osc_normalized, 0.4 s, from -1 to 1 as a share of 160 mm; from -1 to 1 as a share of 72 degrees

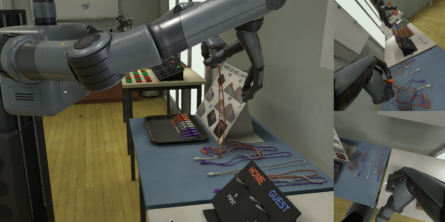R 589 -137 385, -62 24 -74, 78 15 -61, 96, tips 17 -13 122, 29 106 123, 6 107 125, -18 107 121. L 530 264 332, 7 1 -100, -61 79 -4, 0, tips 17 -33 107, 25 -55 109, 6 -44 68, -13 -41 61. Base. Camera 597 -975 558, -18 94 -30, 98 18 -1

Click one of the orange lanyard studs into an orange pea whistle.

[0.000, 0.000, 0.000, 0.000, 0.000, 0.000, -1.00, 0.000, 0.000, 0.000, 0.000, 0.000, 0.000, 0.000, 0.000, 0.000, 0.000, 0.000, 0.000, -0.160, 0.630, -0.052, 0.069, -0.144, 0.034, 1.00, 0.002, -0.013, -0.005, -0.006, 0.013, -0.010, 0.000, -0.007, -0.014, 0.001, -0.006, -0.014, 0.000, -0.001, 0.001]
